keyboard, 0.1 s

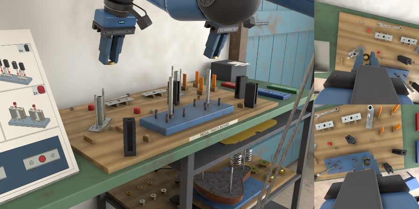R 163 131 940, -23 94 26, 74 -1 67, 21. L -125 129 819, -24 94 26, 74 0 67, 21. Base. Camera 311, 0 30 95, 100 -1 0

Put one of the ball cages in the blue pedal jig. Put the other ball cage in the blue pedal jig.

R> a5 f4 s12 x3 L> d26 s6 x2
